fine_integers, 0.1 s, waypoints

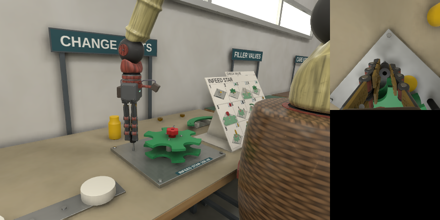R 558 -20 896, 0 0 -100, 34 -94 0, 19. Base. Camera 182 525 1140, 41 -88 -23, -90 -43 2
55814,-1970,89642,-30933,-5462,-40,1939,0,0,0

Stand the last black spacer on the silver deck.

55808,-1994,88846,-31026,-5355,33,1118,93,9,-2
